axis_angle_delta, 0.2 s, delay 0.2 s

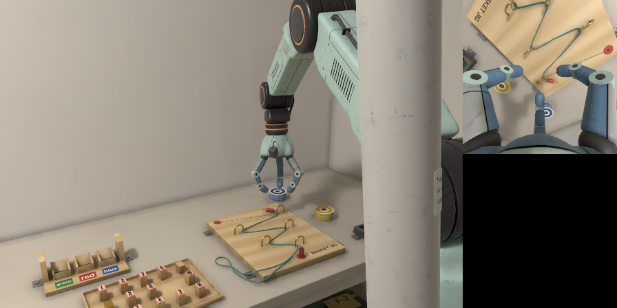R 473 -302 116, -13 9 -99, 99 8 -12, 60, tips 0 -38 140, 33 19 140, -33 19 140. Base. Camera -174 483 548, 69 -65 -31, -69 -72 -2

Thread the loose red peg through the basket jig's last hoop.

position: 2.5 -1.6 0.2; rotation: -0.08 -0.10 0.99 31.5; gripper: 6.0; thumb: 0.0 -0.1 0.0; index: 0.0 -0.1 0.0; middle: 0.0 0.0 0.0
